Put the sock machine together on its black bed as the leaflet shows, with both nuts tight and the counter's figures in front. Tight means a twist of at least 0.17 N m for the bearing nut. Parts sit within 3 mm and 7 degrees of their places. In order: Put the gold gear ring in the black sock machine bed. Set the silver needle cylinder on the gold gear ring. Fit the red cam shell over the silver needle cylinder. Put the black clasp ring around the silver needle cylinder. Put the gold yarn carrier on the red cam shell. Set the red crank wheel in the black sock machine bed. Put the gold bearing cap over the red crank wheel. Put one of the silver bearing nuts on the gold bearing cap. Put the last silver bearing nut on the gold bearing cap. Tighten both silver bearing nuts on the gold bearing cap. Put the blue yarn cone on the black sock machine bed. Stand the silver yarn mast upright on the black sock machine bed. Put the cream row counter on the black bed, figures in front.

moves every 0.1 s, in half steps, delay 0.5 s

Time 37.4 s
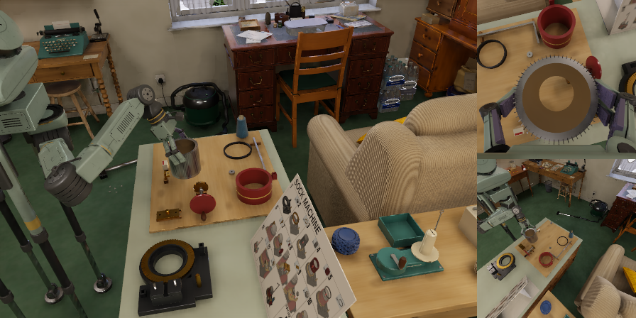C536 R444683515546589498491503400111e372661441

R490488385502502499500e420504480
R489494388502502499500
R489498388
R490504390502502499500
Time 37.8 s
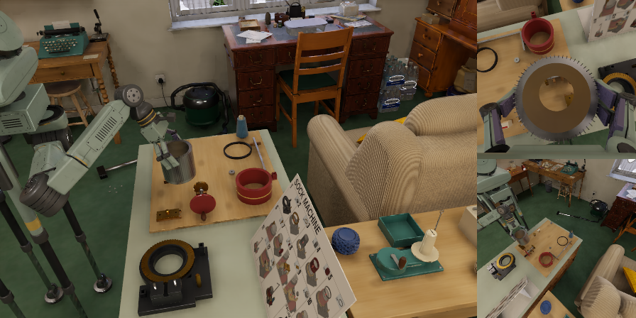C536 R442675492547588499491503400111e356663434

R488514391
R489532392502500499500
R489548403502500499500
R491566420
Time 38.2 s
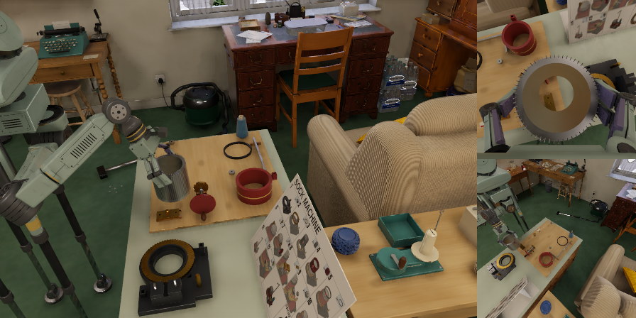C536 R440674468547588501491505401111e341667430

R493580439503502501500
R495584461
R496578478
R498562492
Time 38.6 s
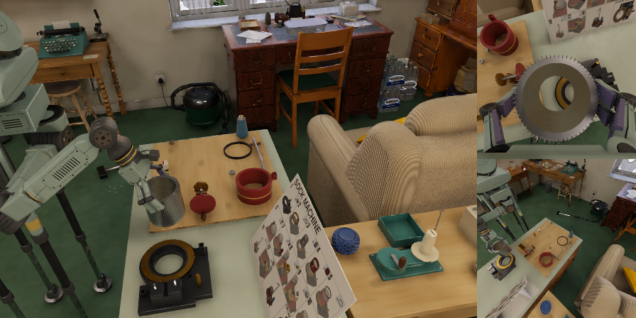C536 R438680445547588502491507401111e333675430

R497550499
R499524503502500499500
hold
hold
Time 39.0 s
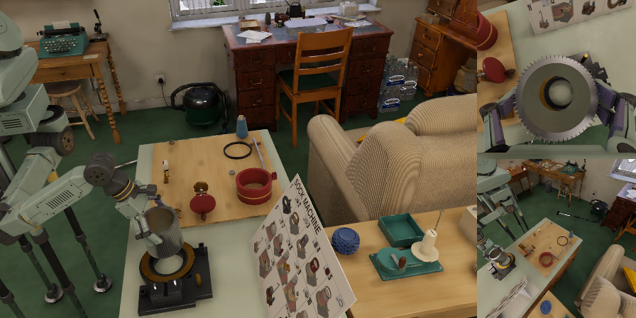C536 R437698433547588503490508401111e327686431

hold
hold
hold
R498496501
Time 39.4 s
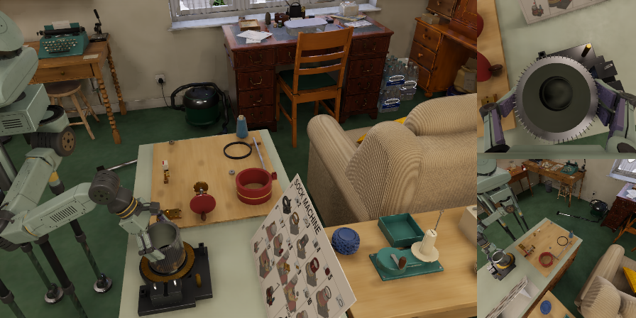C536 R437707433547588503490509401111e326691432

R497502499
R497506499
R498504496
R497498493
R497496495496500502500
R499496503492500502500
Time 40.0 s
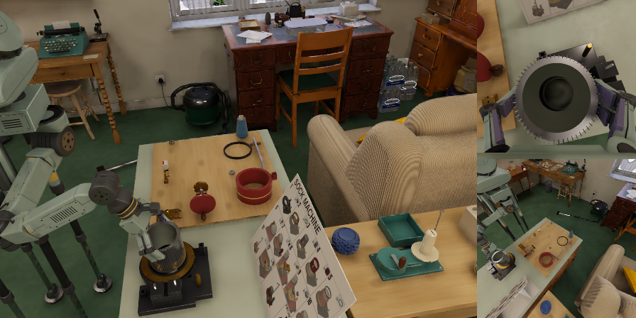C536 R437707433547588503490509401111e326691432

R499498507487500502500
R497500508487500502500
R497502508491500500500
R498504505
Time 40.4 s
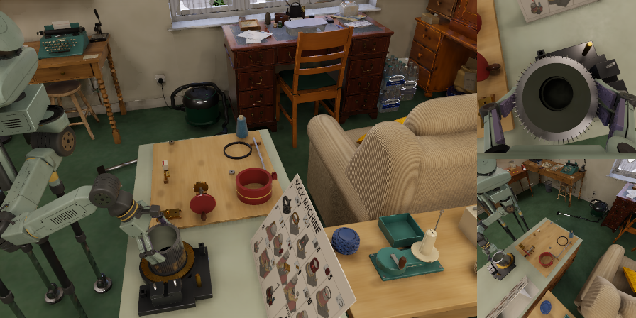C536 R437709432547588503490509401111e325692432

R499504503
R498502501
R498502501
R498502501
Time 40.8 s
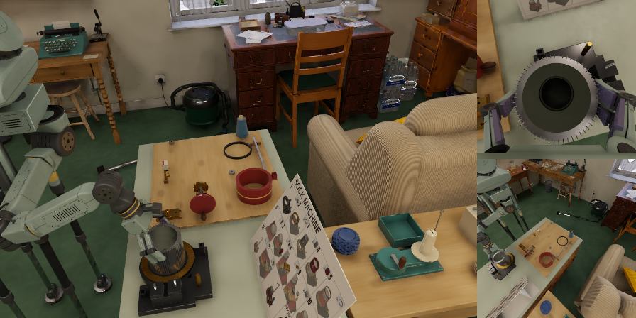C536 R437710433546589496490501400111e325691432

hold
hold
R498504501501500502514
R498502501501500502508
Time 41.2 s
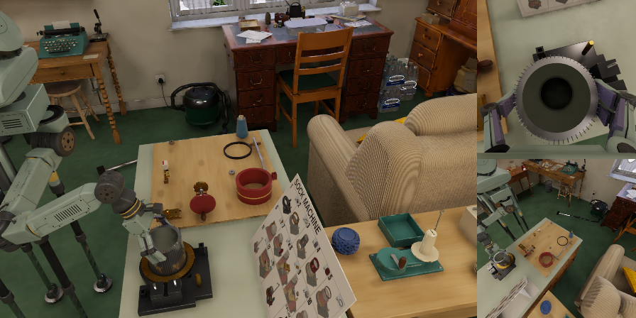C536 R437712434546588495490500400111e325692432

R498500501
R500498500
hold
R500496500
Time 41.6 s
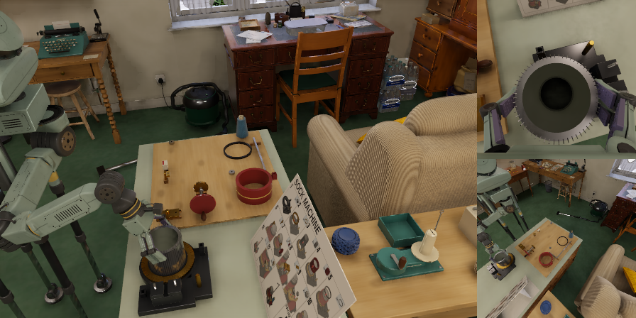C536 R437712434547588495490500400111e325692432

R500476500
R500456500
R500444500
R500444500
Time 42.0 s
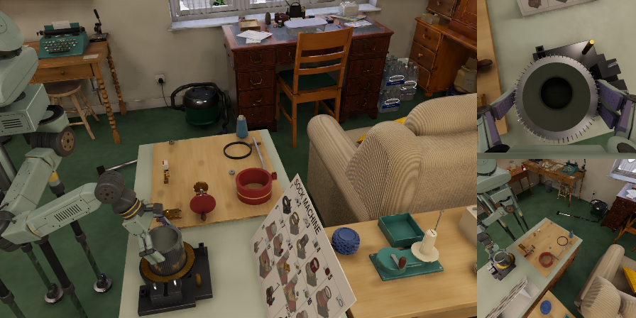C536 R437712434546589495490500400119e325692432

R500464500
R500486500
hold
hold
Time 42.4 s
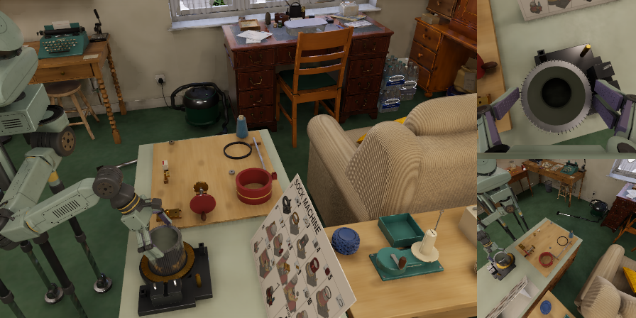C536 R437706434546589495490500400119e326689431

R510482511495492498460
R517466523488484499460
R528468535481476498460
R534480544479472499460
R537490549477468498460
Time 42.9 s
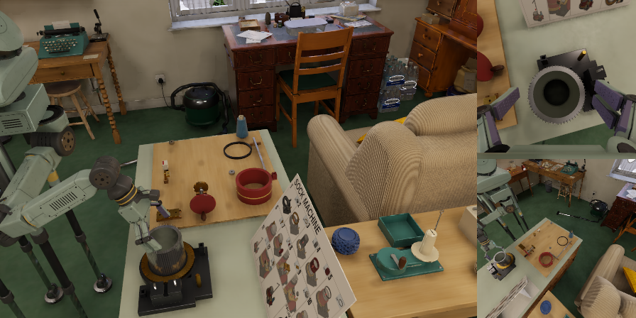C536 R437699434546589495490500400119e327684431

R537494549477468498460
R537498549477470498460e537492503
R536498547475470499460
R537502551476468500461
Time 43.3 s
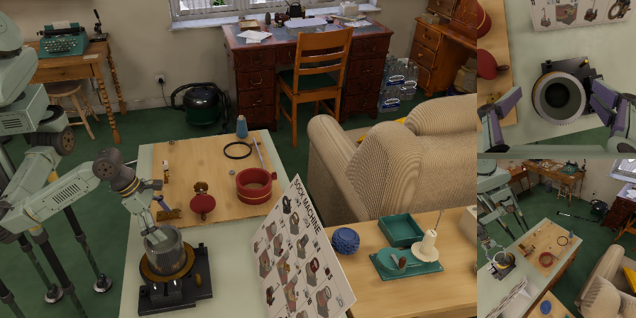C536 R441694439548588493503490401106e333679430

R537502549476470500500
R538500546478472500500
R536500547476472500500
R537500549476470500500
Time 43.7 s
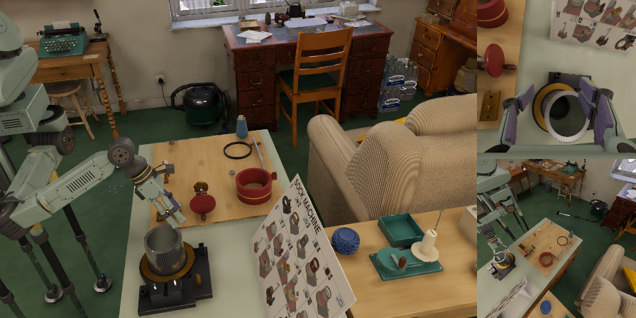C536 R448693448550586490522476405074e338677430

R537502551476470500500
R537502551478470504500
R534502548478470510500
R537500549480470514500
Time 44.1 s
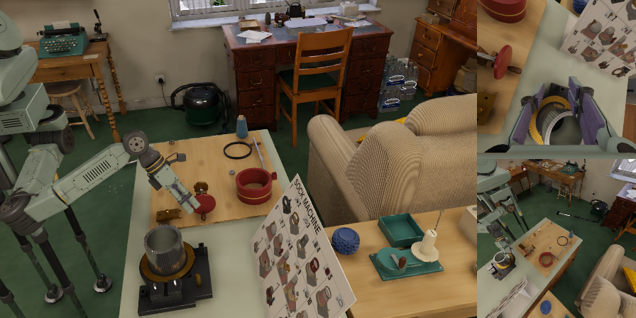C536 R456693458553584486542460419038e347673431

R537500549483470515500
R534502548487470519500
R530502545491472522500
R530502545491472524500
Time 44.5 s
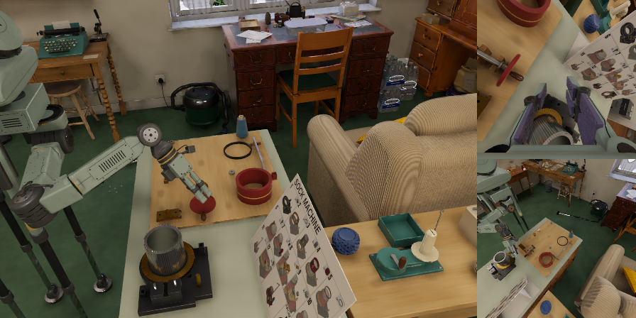C536 R465694470554582483561448440035e359666434

R531502543493472523500
R531500543495470522500
R532500544495468522500
R530504544495470522500
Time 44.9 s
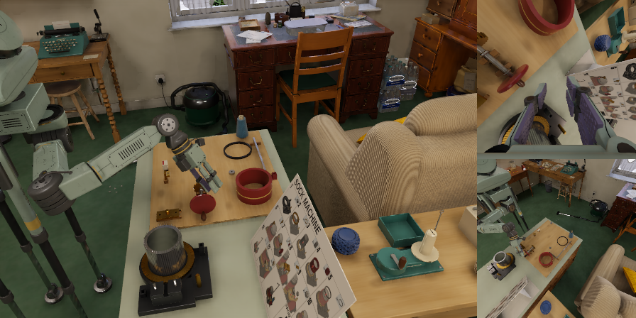C536 R472694480547587484578451462035e372660441

R530504545497468521500
R530508544499468521500
R532512544499468521500
R529520542501468521500
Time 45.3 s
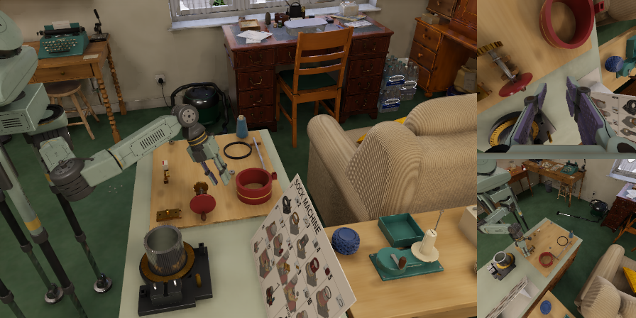C536 R478694489534593489592464482035e385656449

R527526538501468521500
R522534532502468519500
R517542527504468518500
R512550516504474514500
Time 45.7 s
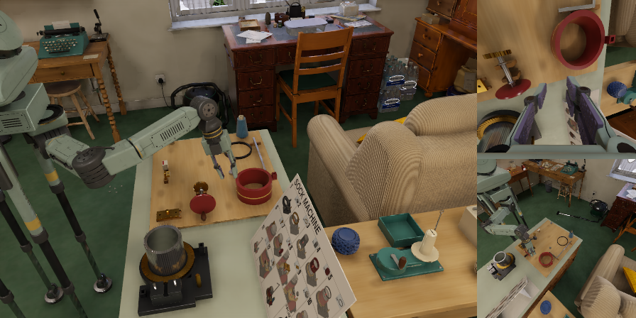C536 R485696499521598493598480505035e397655461

R507550510502482510500
R502532504
hold
R500500500500500500500
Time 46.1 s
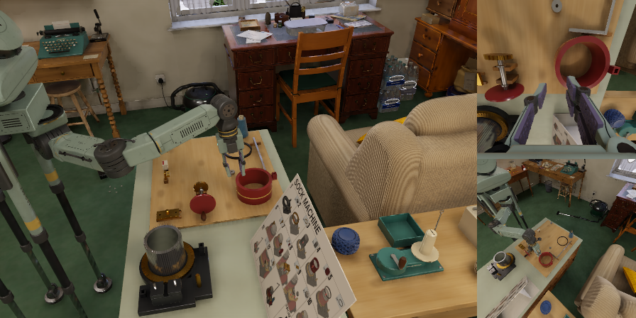C536 R490702506506600498596495528035e406658472

R500498500
hold
R500502500
R500520500
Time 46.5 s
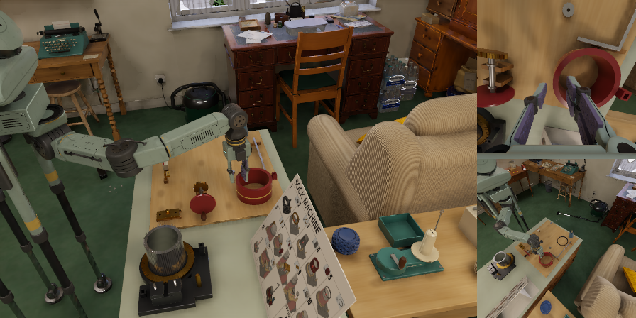C536 R491710508500600500592500538035e408662475

R500540500
R502550499500498500500
R502550499
R500542500
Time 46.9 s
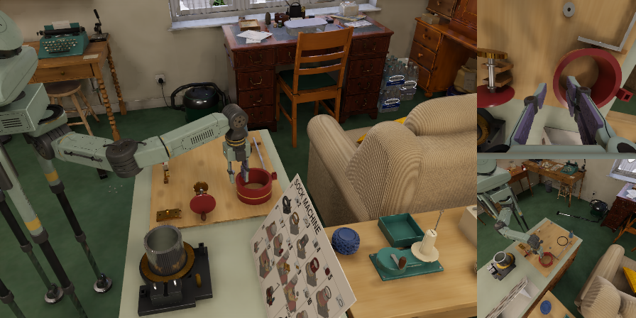C536 R491710508500600500592500538035e408662475

R500536500
R500518500
hold
hold
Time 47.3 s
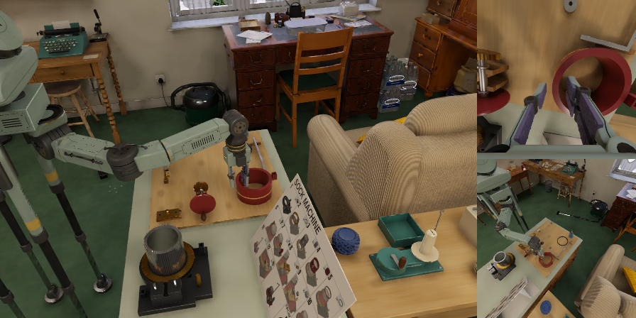C536 R491718508500600500592500539035e408666474

hold
R500500500
R500500500500500500465
hold
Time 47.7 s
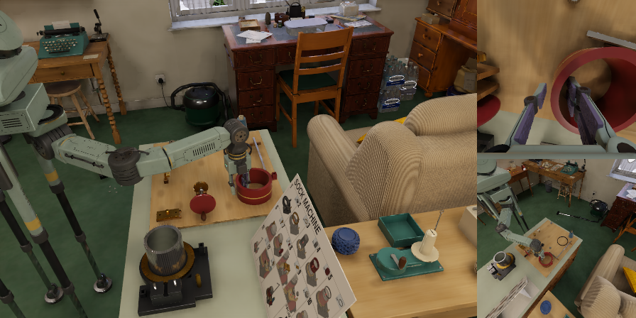C536 R491724508499600500592501539035e408668474

hold
hold
hold
hold
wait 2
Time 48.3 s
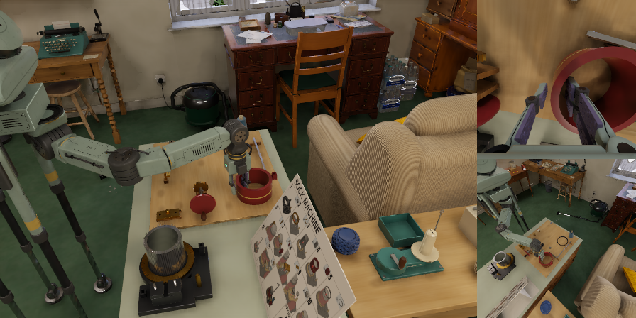C536 R491724508500600500592500539029e408668474

hold
hold
R500478500500500500500
R499454498500504500500
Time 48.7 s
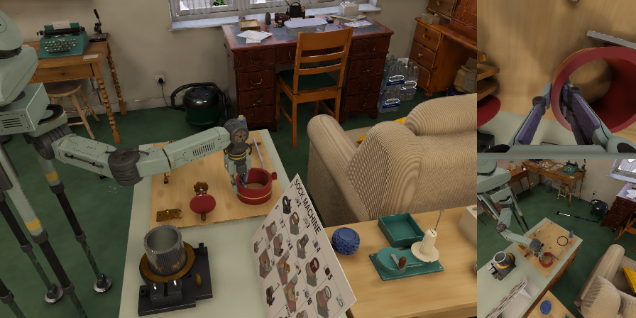C536 R491724508500600500592500539015e408668474

R495438498499518498500e496478497
R492436502500532496500
R487434500502536495500
R483438497503536496500
R477442493500538496500
R472450493501538497500
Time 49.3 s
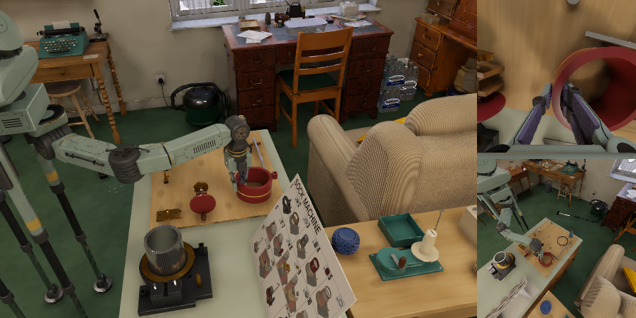C536 R491719508497600499593503536015e408667475

R470454492501538497500
R467454491500538496500e474470468
R464458490500538496500e465462464
R462460489500536496500e466464465
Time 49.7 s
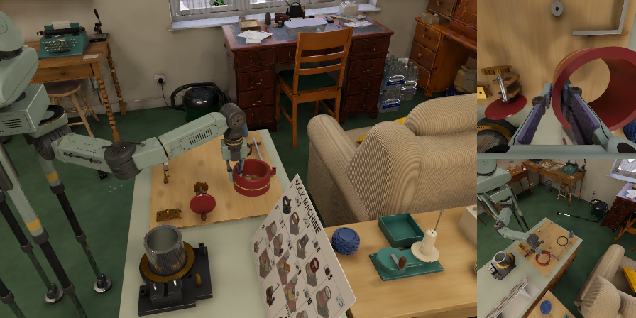C536 R488708507498600499599502510016e407662473

R460464486501536497500e466474465
R462464485501536497500
R461466483498538496500
R459468484498538496500
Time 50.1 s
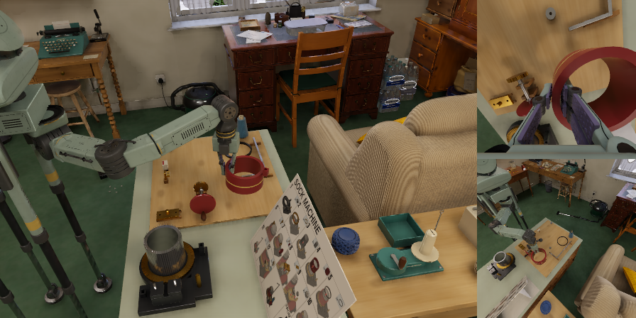C536 R481699506498600500598502478016e402655467

R457468480498538496500
R458470478499536498500
R461472474497536499500
R460474472496538497500
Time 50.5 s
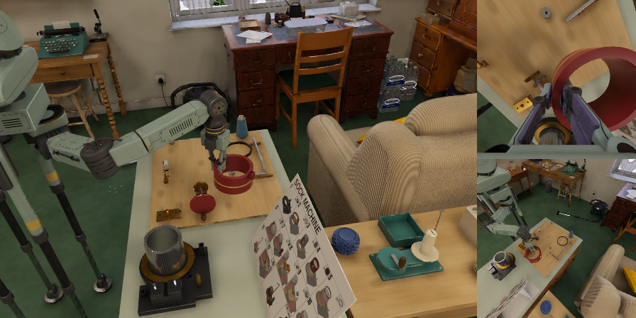C536 R472693503497600502588503453016e395651461

R462474471496538497500
R461476470497538499500
R465476468497536499500
R468476464496536497500
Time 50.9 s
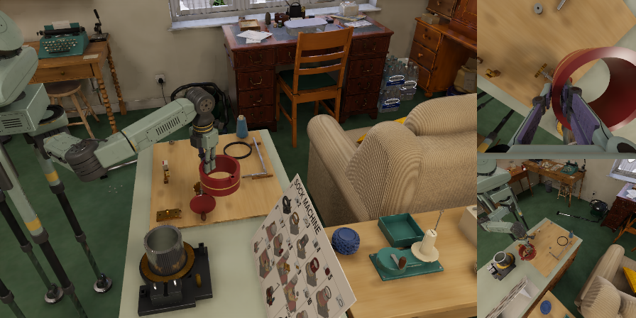C536 R464688498497600502571504430016e388648454

R469476462496538497500
R472478460497536499500
R476478458497536499500
R478476457496538500500
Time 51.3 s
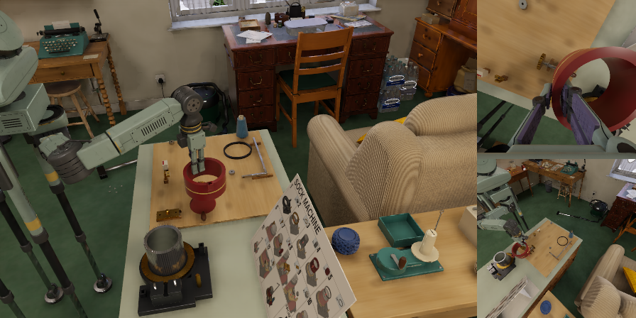C536 R456685492498600503549504413016e379645449

R479476457495538498500
R483476455496536500500
R485478454496536500500
R488478452496538500500
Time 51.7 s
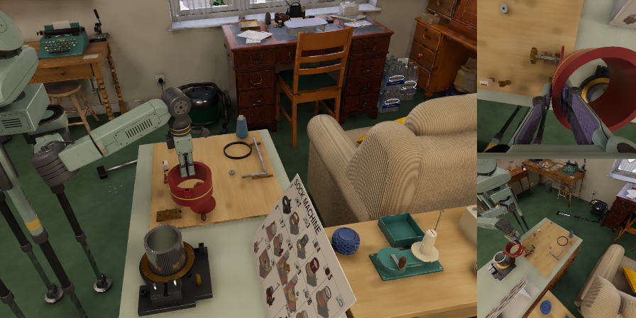C536 R450681484499600505523505403016e371643444

R490478451496538500500
R495478452496536500500
R496480449494538501500
R498484450494538501500
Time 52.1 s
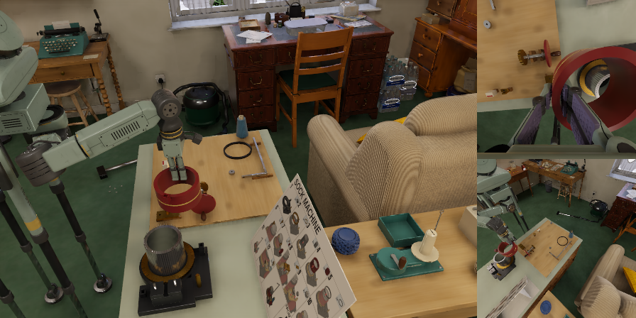C536 R446678474500600505496505400016e364640442

R500486449496538500500
R501490451496536500500
R503494450495538503500
R505498451495538503500
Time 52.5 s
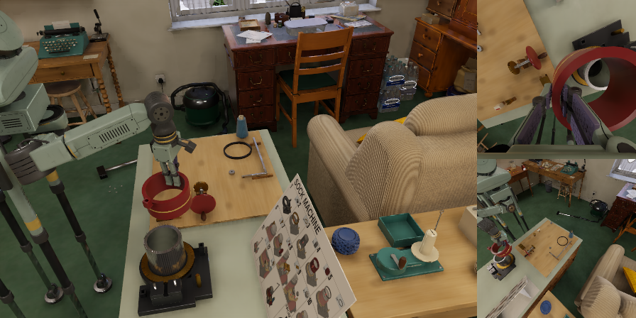C536 R445675465501600505472505404015e360638441

R508504452496536502500e507514497
R507510455496536502500e506520495
R507518459496538502500e505514497
R508526465496538502500e502508499
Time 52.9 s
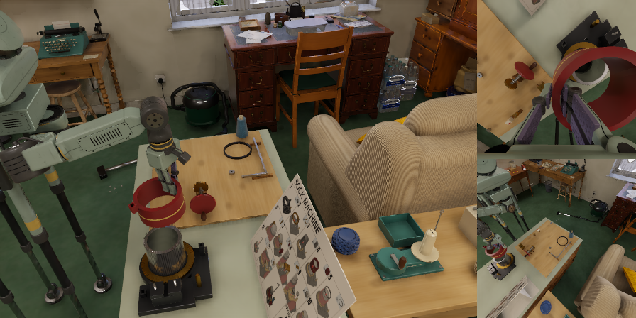C536 R445674453503600503443504418015e357636441

R505532473496538502500e499506498
R504538480497536504500e501508497
R502538490497524504500e501510497
R500536496497512504500e505512497
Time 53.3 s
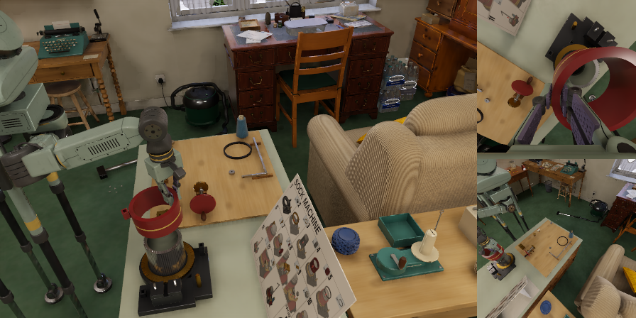C536 R447677445504600503425505434015e357639440

R497520499e504506500
Re506496504
hold
R498492501498500505500
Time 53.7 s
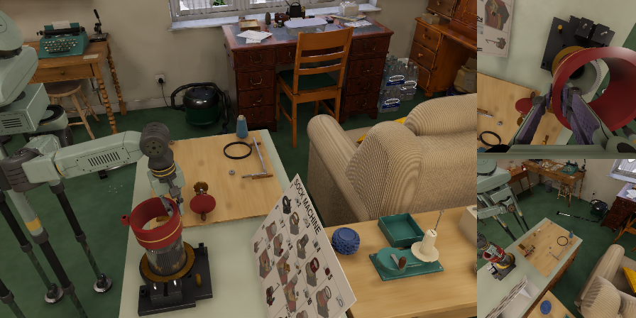C536 R449687439506600502410506457015e356643438

R498494501499500507500
hold
hold
hold
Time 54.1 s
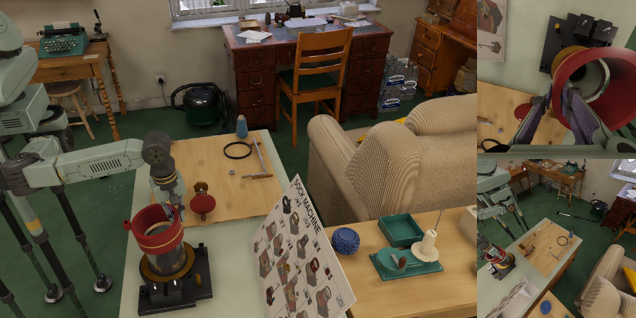C536 R449690439506600501409506459015e356644437

hold
hold
R497490499498500505500
hold
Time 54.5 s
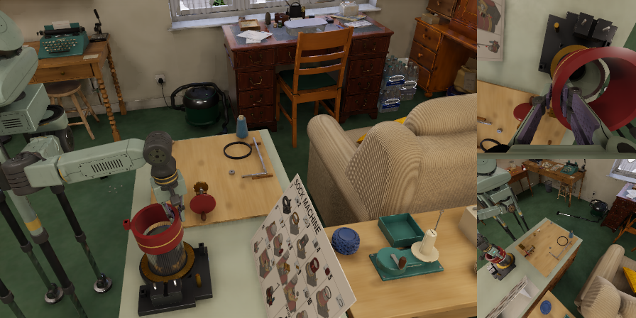C536 R449690439504600501409504459015e357644438

R498492501
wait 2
R498496501
R498500501
R501502502
R501502502
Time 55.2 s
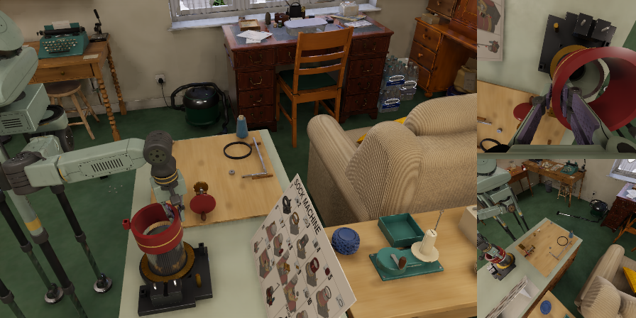C536 R449690439504600501409504459015e357644438

R504498505
R506498504496500506500
R506498504495500509500
R504502503494500512500
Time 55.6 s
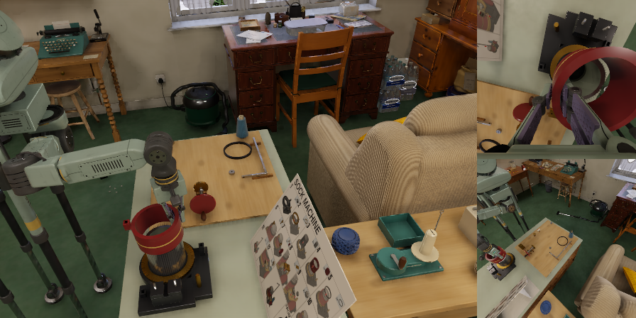C536 R449691439504600501409504459015e357645438

R504502503494500512500
R501502502495500509500
R498504501
R497504499
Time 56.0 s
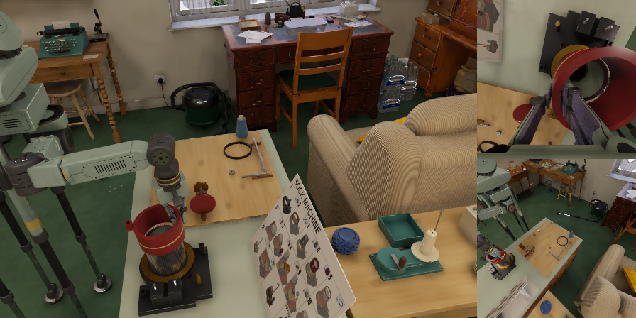C536 R450693440502600501409502459015e358645438

R497504499
R498504501
R498506501
R498504501
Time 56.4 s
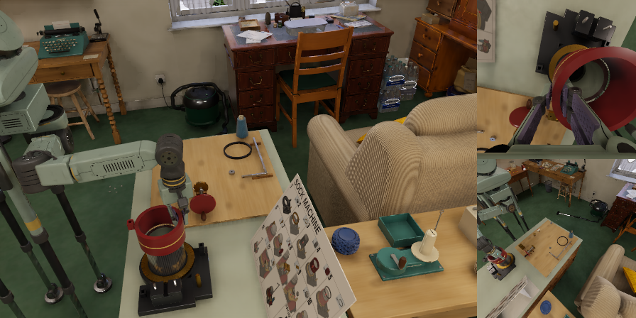C536 R450695440497600498409496459015e362645440

R498504501
R498504501
R498504501
R498502501
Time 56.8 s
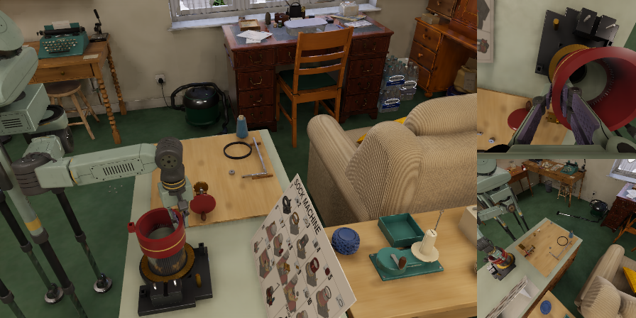C536 R450697440498600498409497459015e362646439

hold
hold
R497502499500500500515
hold
